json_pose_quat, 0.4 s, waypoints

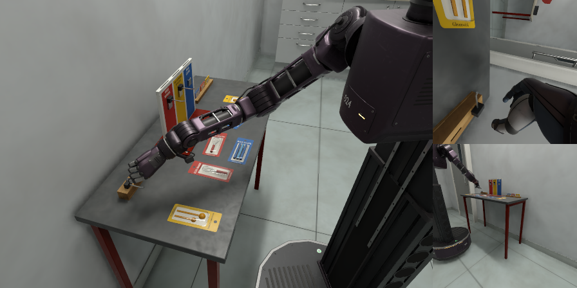R 652 -139 878, 77 -32 -55, 38 93 0, 23, tips 12 14 105, 13 64 105, 5 36 63, -8 33 55, -18 33 50. Base. Camera 454 470 1459, -6 -78 -62, -100 9 -1
{"arm": {"position": [0.652, -0.139, 0.878], "rotation": [0.467, 0.170, 0.863, -0.093], "gripper": 0.023, "thumb": [0.012, 0.014, 0.105], "index": [0.013, 0.064, 0.105], "middle": [0.005, 0.036, 0.063], "ring": [-0.008, 0.033, 0.055], "little": [-0.018, 0.033, 0.050]}, "base": [0.000, 0.000, 0.000]}

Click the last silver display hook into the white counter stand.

{"arm": {"position": [0.666, -0.145, 0.846], "rotation": [0.467, 0.169, 0.863, -0.092], "index": [0.012, 0.064, 0.105]}}
